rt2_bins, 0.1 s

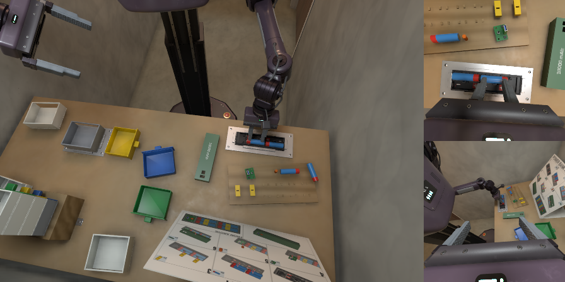R 299 -173 449, 1 81 -59, 97 -14 -19, 110. L 358 254 49, 31 -7 -95, -20 -98 1, 34. Base. Camera 692 113 806, -40 -3 -92, 4 100 -5

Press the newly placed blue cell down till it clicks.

0 128 128 128 128 128 128 0 128 128 124 128 128 128 176 128 128 128
